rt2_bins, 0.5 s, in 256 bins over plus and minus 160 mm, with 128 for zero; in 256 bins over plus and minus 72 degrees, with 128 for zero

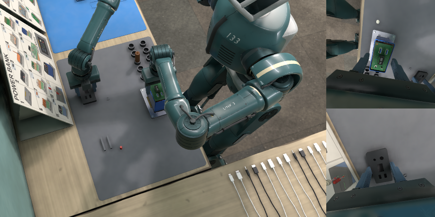R 571 -121 18, -1 -1 -100, -100 1 1, 51. L 333 -1 98, 1 0 -100, 100 0 1, 62. Base. Camera 662 723 1432, -21 -42 -88, -93 35 6

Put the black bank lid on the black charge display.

0 126 129 135 128 128 128 159 158 171 152 128 129 92 111 128 128 128
